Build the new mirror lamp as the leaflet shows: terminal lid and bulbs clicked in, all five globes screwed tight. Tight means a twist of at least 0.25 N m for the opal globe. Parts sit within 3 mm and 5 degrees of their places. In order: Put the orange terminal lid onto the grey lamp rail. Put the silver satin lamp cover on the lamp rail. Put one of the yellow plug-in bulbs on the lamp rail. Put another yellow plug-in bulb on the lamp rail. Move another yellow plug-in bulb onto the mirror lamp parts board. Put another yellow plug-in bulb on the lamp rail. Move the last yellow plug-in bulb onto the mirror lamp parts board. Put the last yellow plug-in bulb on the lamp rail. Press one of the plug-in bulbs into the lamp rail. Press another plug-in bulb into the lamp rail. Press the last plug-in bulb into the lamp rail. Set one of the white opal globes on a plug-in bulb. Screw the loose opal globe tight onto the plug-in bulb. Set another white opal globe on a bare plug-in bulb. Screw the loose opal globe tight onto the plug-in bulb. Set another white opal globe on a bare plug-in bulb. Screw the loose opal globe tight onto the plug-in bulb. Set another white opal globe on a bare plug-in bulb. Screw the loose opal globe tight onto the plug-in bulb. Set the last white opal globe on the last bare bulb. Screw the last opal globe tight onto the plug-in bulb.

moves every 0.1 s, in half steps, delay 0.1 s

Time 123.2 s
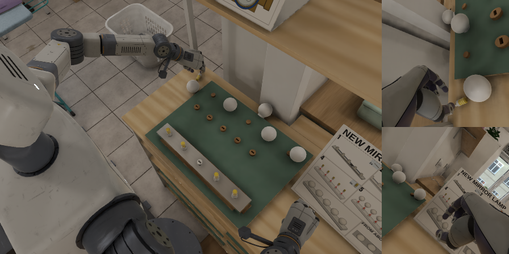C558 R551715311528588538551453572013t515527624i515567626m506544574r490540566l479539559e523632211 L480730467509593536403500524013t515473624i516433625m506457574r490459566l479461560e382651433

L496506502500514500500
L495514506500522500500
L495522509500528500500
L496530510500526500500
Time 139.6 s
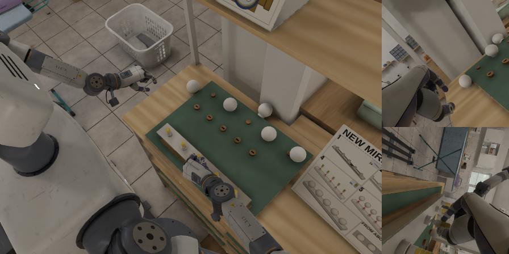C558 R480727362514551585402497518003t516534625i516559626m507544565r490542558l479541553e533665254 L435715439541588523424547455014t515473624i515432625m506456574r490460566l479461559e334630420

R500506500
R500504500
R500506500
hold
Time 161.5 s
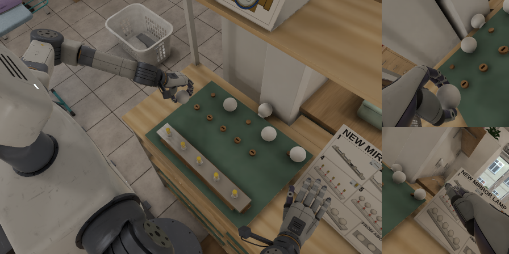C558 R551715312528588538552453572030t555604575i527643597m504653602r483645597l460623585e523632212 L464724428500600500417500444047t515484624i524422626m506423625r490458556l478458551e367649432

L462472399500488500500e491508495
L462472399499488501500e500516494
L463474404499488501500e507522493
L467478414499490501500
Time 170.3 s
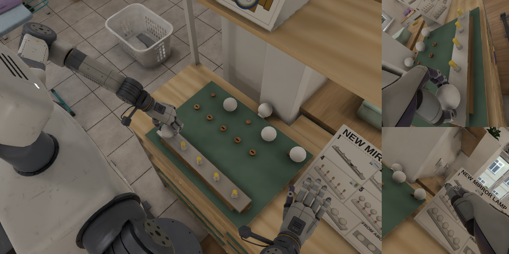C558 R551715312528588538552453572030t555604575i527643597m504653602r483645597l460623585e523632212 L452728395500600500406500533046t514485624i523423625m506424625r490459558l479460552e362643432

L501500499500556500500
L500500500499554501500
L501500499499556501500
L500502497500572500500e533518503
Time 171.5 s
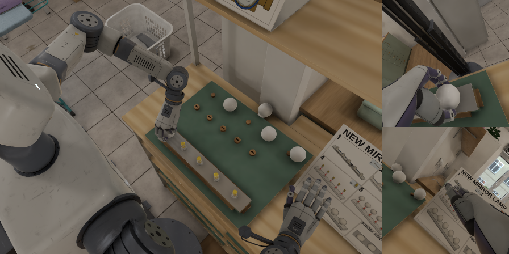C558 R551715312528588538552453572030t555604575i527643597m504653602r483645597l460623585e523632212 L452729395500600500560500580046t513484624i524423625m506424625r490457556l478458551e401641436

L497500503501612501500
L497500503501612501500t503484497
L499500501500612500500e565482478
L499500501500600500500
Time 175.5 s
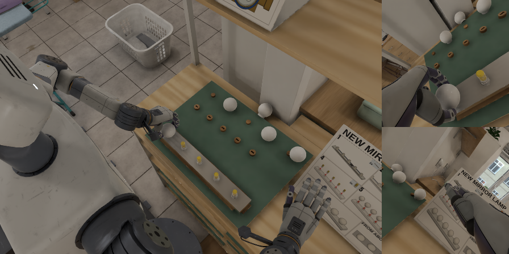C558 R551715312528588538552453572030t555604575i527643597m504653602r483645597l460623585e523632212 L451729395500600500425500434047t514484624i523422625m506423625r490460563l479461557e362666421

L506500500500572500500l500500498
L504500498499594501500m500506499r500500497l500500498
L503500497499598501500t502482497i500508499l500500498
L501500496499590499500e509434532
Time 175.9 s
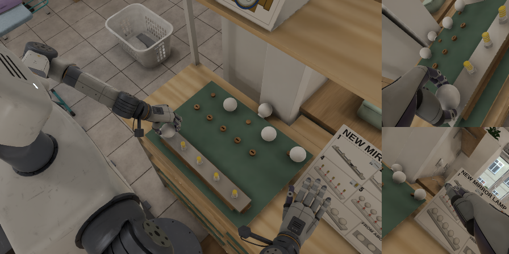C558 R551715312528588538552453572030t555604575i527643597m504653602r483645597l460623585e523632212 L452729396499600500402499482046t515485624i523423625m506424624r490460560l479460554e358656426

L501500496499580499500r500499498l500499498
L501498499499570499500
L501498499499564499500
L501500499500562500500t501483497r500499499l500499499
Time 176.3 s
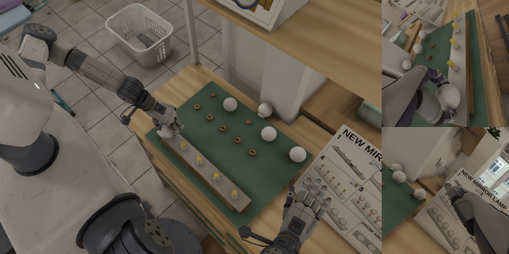C558 R551715312528588538552453572030t555604575i527643597m504653602r483645597l460623585e523632212 L452729395500600500407500537046t515485624i524423625m506424625r490459557l479460552e362644432

L501500499500560500500
L500500497499560501500
L499500499500568503500r499499499
L500500497499586501500
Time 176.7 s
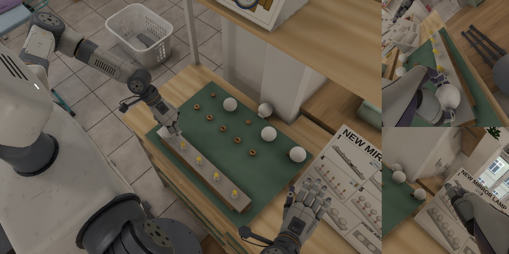C558 R551715312528588538552453572030t555604575i527643597m504653602r483645597l460623585e523632212 L452729395500600500432500573046t515484624i524423625m506424625r490458557l478459551e371638436

L500500497500600500500
L499500499500608500500
L497500497500610500500e596508501
L499500499499612501500
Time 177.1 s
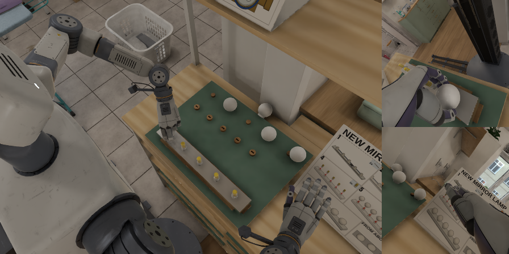C558 R551715312528588538552453572030t555604575i527643597m504653602r483645597l460623585e523632212 L452729395501600500498500600046t514484624i524423625m506424625r490458556l478459551e384642437

L497498500501612501500
L497498500501612501500e597500485
L497500500501612501500
L499500501501612501500e585490480
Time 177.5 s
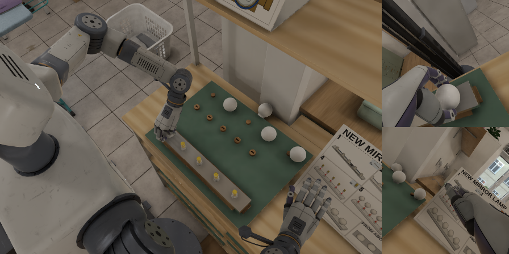C558 R551715312528588538552453572030t555604575i527643597m504653602r483645597l460623585e523632212 L452729395500600499571500570046t514484624i524423625m506424625r490458556l478459551e404642435

L499498501500612500500
L497498503500612500500e567482480
L497500503501602501500
L500498503503588500500
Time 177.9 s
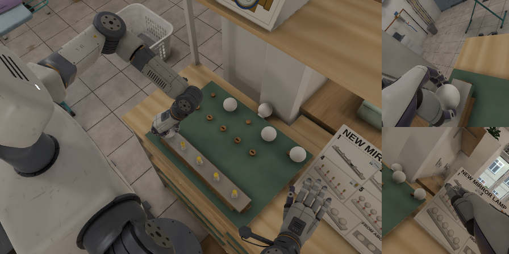C558 R551715312528588538552453572030t555604575i527643597m504653602r483645597l460623585e523632212 L451729395500600499600500496046t513484624i524423625m505424625r490458556l478459551e420640431

L500498503500564500500t501491499i500505499m500504499
L500498503500534500500t500499500i500501500m500501500
L499498501500498500500t500502500i500498500m500498500
L500500500500456500500t501503500i500495500m500496500
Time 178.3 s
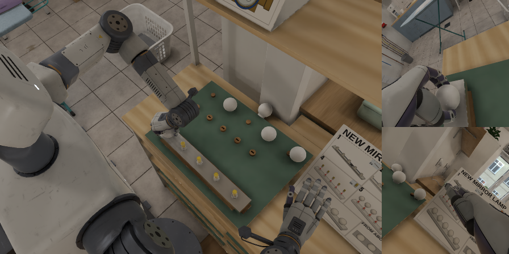C558 R551715312528588538552453572030t555604575i527643597m504653602r483645597l460623585e523632212 L451729395500600500591500458048t513486624i524423625m505424625r490458556l478459551e426638429

L500500500500422500500t501505500i500493500m500492500r500501502l500500502e471510511
L499500499500400500500t502505500r500501504
L500500497500390500500m501496500l501502505
L500502497499386499500t501501500r500501506l500501503e430516520
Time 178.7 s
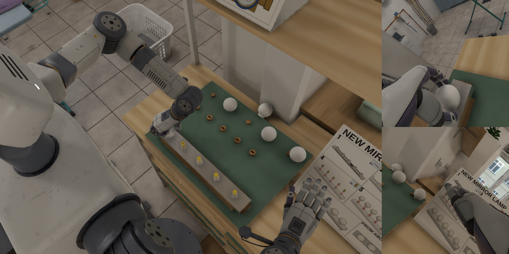C558 R551715312528588538552453572030t555604575i527643597m504653602r483645597l460623585e523632212 L451729395499600500599501516060t514491624i524416625m505416625r490459559l478459553e420640431

L501500499499386499500t501499500l501503504
L501500499499384499500r500501505l501501503
L500500500500386500500r500500502e406502517
L501500501500384500500r500500502l500500502
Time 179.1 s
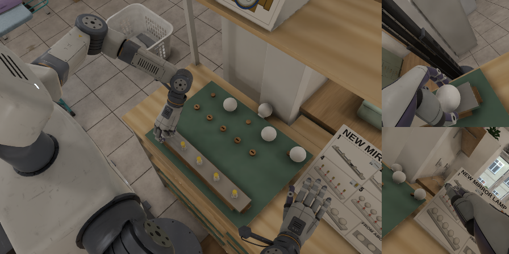C558 R551715312528588538552453572030t555604575i527643597m504653602r483645597l460623585e523632212 L452729395500600500555500583060t515491624i524416625m506416625r490460565l479461558e404643435

L503500500500386497500e398494508
L501500499500386497500l500500501
L500500500499392499500
L500498500499402499500e423484495
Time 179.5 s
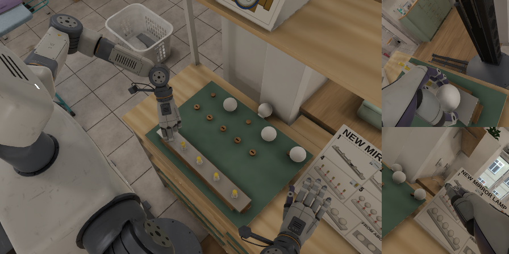C558 R551715312528588538552453572030t555604575i527643597m504653602r483645597l460623585e523632212 L452729395499600500476499597060t515491624i524416625m506416625r490460566l478461559e384642437

L500500500501412499500
L501500499501422499500
L500498497500430497500e456502489
L500498497500438497500e448526480
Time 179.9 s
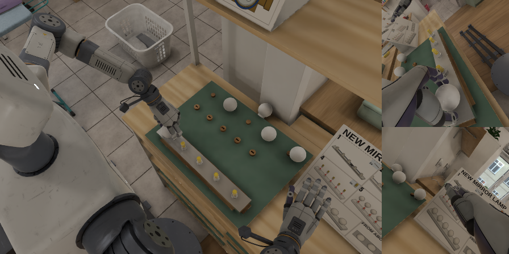C558 R551715312528588538552453572030t555604575i527643597m504653602r483645597l460623585e523632212 L452729395499600500424499565060t515491624i524416625m506416625r490460566l479461559e371638436

L500500497499438499500e443548470
L500500500500434500500
L500500503500428500500
L500498503501426499500
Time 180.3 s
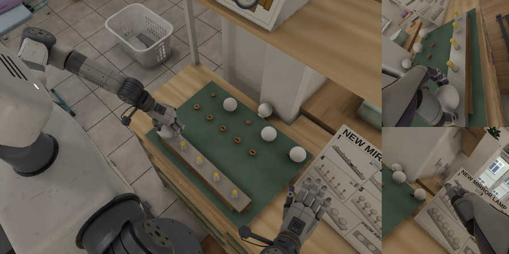C558 R551715312528588538552453572030t555604575i527643597m504653602r483645597l460623585e523632212 L452729395499600500403499524060t515491624i524416625m506416625r490460566l479461559e360646431

L501500501503416500500
L501500501503402500500t500497500i500503500m500502500
L501500501501402499500t500487500i500512500m500512500
L501500501501414499500i500512500
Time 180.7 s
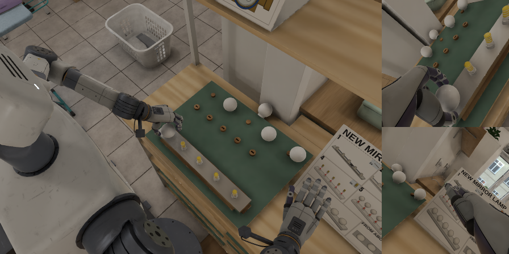C558 R551715312528588538552453572030t555604575i527643597m504653602r483645597l460623585e523632212 L452729395500600500408500461058t515490624i524417625m506417625r490460566l479461560e357658424

L500500500500444500500t500499500i499500500m500499500
L501500499501476501500t502494500i499498500m500497500r500500499l500499499
Lt503488499i499501500m500500499r500500497l501500497
Lt502484498i500505499m500505498l501499497
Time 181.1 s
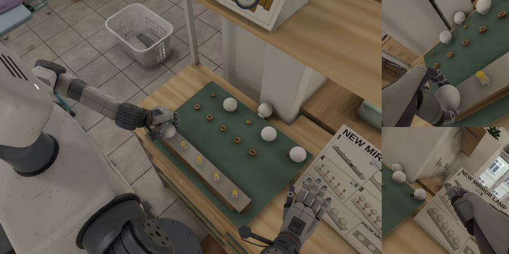C558 R551715312528588538552453572030t555604575i527643597m504653602r483645597l460623585e523632212 L452729395500600500426500433051t514486624i523421625m506420625r490460565l478461559e360669419

Lm500505499r500500497
L504500501500522500500t502483497i499509499m500508499r500500497l501499498
L504500501500550500500l500500498
L504500501500578500500m500506499r500500497l500500498
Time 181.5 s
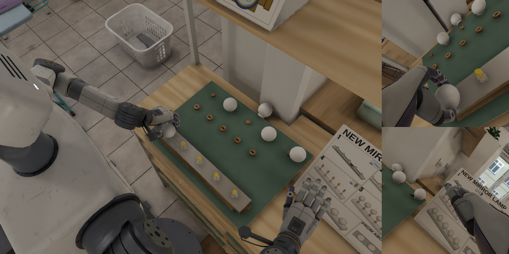C558 R551715312528588538552453572030t555604575i527643597m504653602r483645597l460623585e523632212 L452729395500600500419500441047t514485624i523423625m506423625r490460562l479460556e359668419

L503500500499598501500l500500498e484420539
L501500499499600501500i500507499r500499497l500499498
L501500499499588499500
L503500497499578499500r500499498l500499498
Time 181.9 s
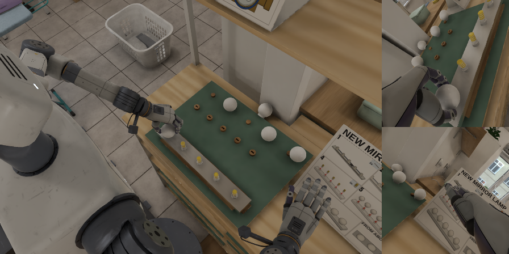C558 R551715312528588538552453572030t555604575i527643597m504653602r483645597l460623585e523632212 L452729395499600501400499503046t514485624i523423625m506423625r490459559l478460553e356654426

L503500497499570499500
L501500499497566500500e548452533
L501500499499564501500r500499499l500499499
L501500499500562500500
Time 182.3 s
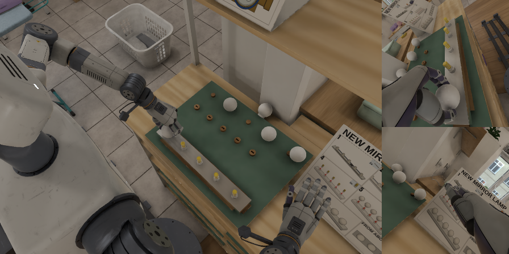C558 R551715312528588538552453572030t555604575i527643597m504653602r483645597l460623585e523632212 L452729395500600500414500551046t514484624i524423625m506423625r490459557l478459552e363644432

L500500497500564500500
L500500497500578500500t500482497r499499499
L500500497499592501500
L500500497499604501500e580512507
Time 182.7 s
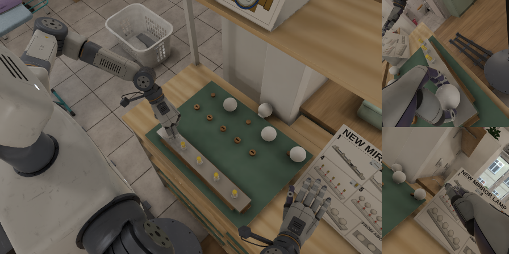C558 R551715312528588538552453572030t555604575i527643597m504653602r483645597l460623585e523632212 L452729395500600501450500587046t515484624i524423625m506423625r490458556l478458551e372642435

L500500497499608501500
L498500496500612500500
L497500497500612500500e599506495
L497500497501612501500
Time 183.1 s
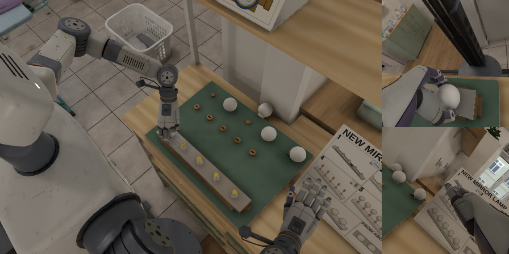C558 R551715312528588538552453572030t555604575i527643597m504653602r483645597l460623585e523632212 L452729395501600499526500597046t514484624i524423625m506423625r489457556l478458551e389645436

L499500499501610501500
L497500500501612501500e588494483
L499500501503612500500
L499500501503612500500
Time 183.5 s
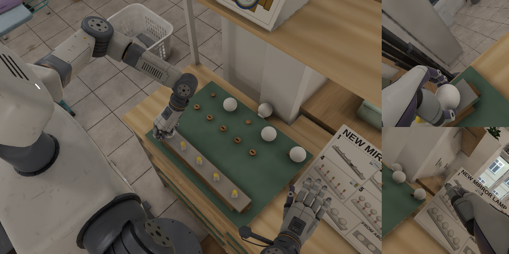C558 R551715312528588538552453572030t555604575i527643597m504653602r483645597l460623585e523632212 L451729395500600499587500548046t514484624i524423625m506423625r489457556l478458551e408645433

L499500501503610500500e568476481
L499500501501600501500
L500500503501582501500t502485498e545476486
L500500503500554500500t501493500i500503500m500503500
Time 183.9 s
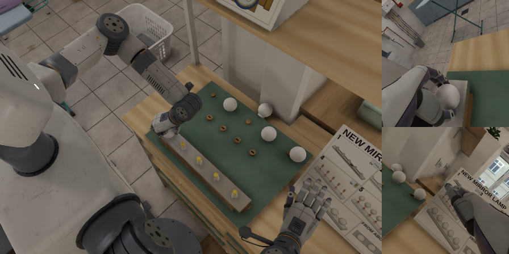C558 R551715311528588538552453572030t555604575i527643597m504653602r483645597l460623585e523632212 L451730395500600500597500475046t514484624i524423625m506423625r489457556l478458551e422640430

L499500501500524500500t500501500i500499500m500499500
L499500501500486500500t500502500i500497500m500497500
L500500500500448500500t500504500i500495500m500495500
L500500500500418500500t501505500i500494500m500494500r500502502l500501501
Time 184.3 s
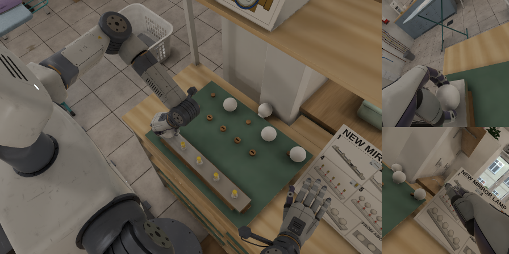C558 R551715312528588538552453572030t555604575i527643597m504653602r483645597l460623585e523632212 L451729395500600500595500468051t513487624i524421625m506421625r489457556l478458551e425639429

L500500500500400500500t502505500r500502506l501502505
L500500500500392500500t501502500r500500505l500501503e443512518
L499500499500390500500r500500503l501502505
L501500499500392500500r500500502l501501504
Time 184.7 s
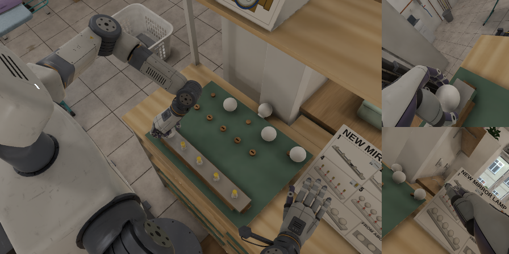C558 R551715312528588538552453572030t555604575i527643597m504653602r483645597l460623585e523632212 L451729395500600500592500539061t515491624i524416625m506416625r490459561l478460554e415642432

L501502499499390499500e416506518
L501500499500390497500r500500502
L500498500500390497500r500500502l500500502
L500500500499390499500e401492508
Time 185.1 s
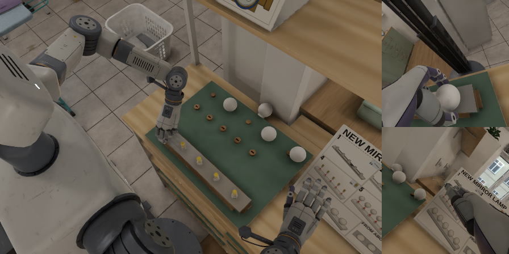C558 R551715312528588538552453572030t555604575i527643597m504653602r483645597l460623585e523632212 L452729395500600500537500593060t515491624i524416625m506416625r490459563l479461558e399644435

L500500500499390499500r500500502
L500500500500394500500
L500500500501400499500
L501500499501410499500e439480496
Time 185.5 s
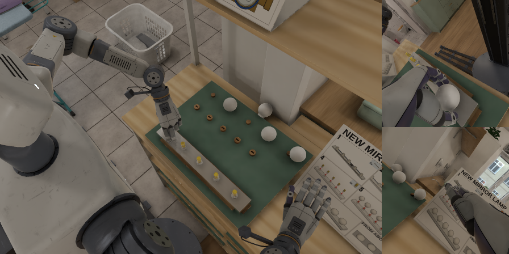C558 R551715312528588538552453572030t555604575i527643597m504653602r483645597l460623585e523632212 L452730395499600500460499592060t515491624i524416625m506416625r490459565l478461560e379642436

L501500499500422497500
L501498499500432497500e456500489
L500498497500436497500e448524480
L500500497499434499500e442548469
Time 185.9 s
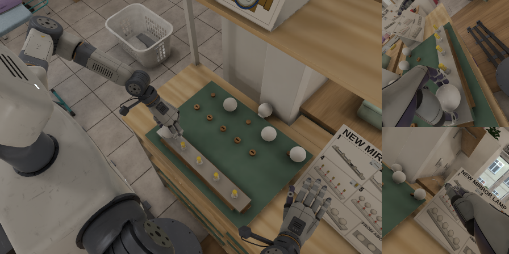C558 R551715312528588538552453572030t555604575i527643597m504653602r483645597l460623585e523632212 L452730395499600500418499557060t515491624i524416625m506416625r490459565l478461560e368640435

L499500499500432500500
L499500501501430501500t500496500i500504500m500503500
L503498503501430499500t500488500i500512500m500512500
L503500503501430499500t500488500i500512500
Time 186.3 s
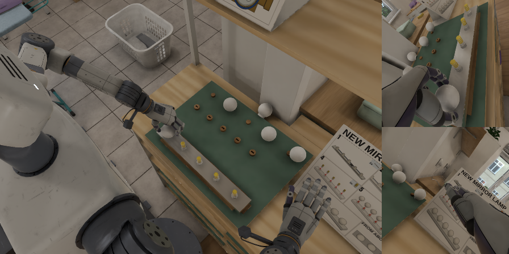C558 R551715312528588538552453572030t555604575i527643597m504653602r483645597l460623585e523632212 L452729395499600500401499511057t515489624i524418625m506417625r490459565l478461560e358649429

L501500501501452499500t500499500i499500500m500499500
L500500500501478499500t502494499i499499499m500498499r500500499l501500499
Lt503487498i499502499m500501498r500500497l501500497
L503500500t502484498i500505499m500505499
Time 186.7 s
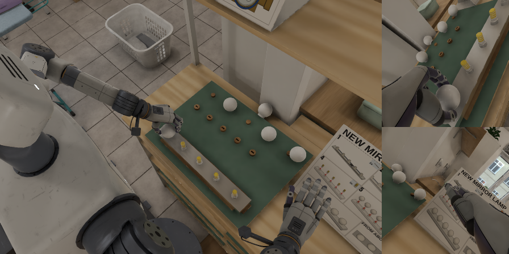C558 R551715312528588538552453572030t555604575i527643597m504653602r483645597l460623585e523632212 L452729396500600500402500482050t514486624i523422625m506421625r490459565l479461559e355656425

Lt502486498r500500497
L504498498500502500500t502484497i499509499m500507499r500500497l501500497
L503500497500524500500
L503500497499552501500r500500497
L501500499499568501500t502483498r500499497l500500498
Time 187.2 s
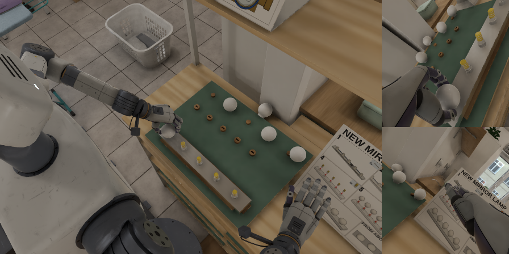C558 R551715312528588538552453572030t555604575i527643597m504653602r483645597l460623585e523632212 L452730395500600500401500488047t514484624i523423625m506423625r490459561l479461555e355655425

L503500497500570500500l500500498
L500498497500568500500r500499498l500499498
L500498497500566500500
L501500499500564500500
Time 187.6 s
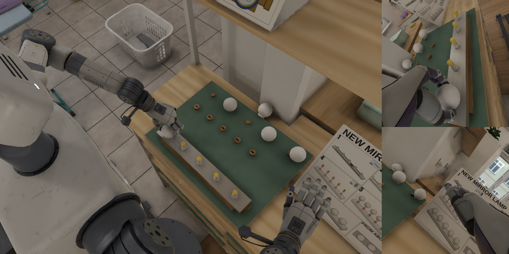C558 R551715312528588538552453572030t555604575i527643597m504653602r483645597l460623585e523632212 L452730395500600500407500537046t514484624i523423625m506423625r490459558l479460553e360646431

L501500499500566500500t501484497r500499499l500499499
L500500497499572501500
L500500497499580501500
L500500497499594501500e568514508
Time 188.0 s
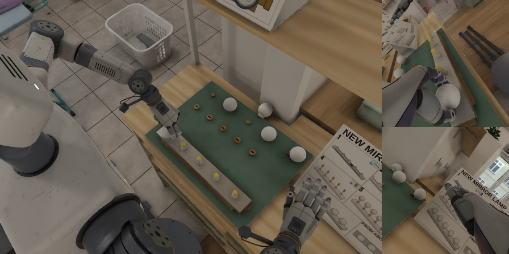C558 R551715312528588538552453572030t555604575i527643597m504653602r483645597l460623585e523632212 L452730395500600501435500576046t515484624i523422625m506423625r490458557l478459552e369643434

L499498499500606500500
L499498499500610500500e594510504
L499500499500612500500
L497498500500612500500e602502495
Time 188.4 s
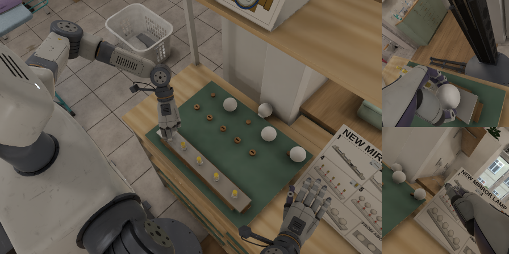C558 R551715312528588538552453572030t555604575i527643597m504653602r483645597l460623585e523632212 L452730395501600500502500600046t514484624i523422625m506423625r490458557l478459552e385646435

L497498500501608501500t500484498r500499499l500499499
L497498500501594501500
L497498500501574501500
L499498501501542501500
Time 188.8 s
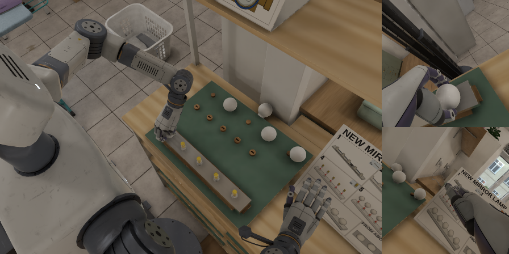C558 R551715312528588538552453572030t555604575i527643597m504653602r483645597l460623585e523632212 L452730395500600499571500570047t514484624i523422625m506423625r490457556l478458551e404647434

hold
Lt497484497i500509499
L497498503500500500500
hold
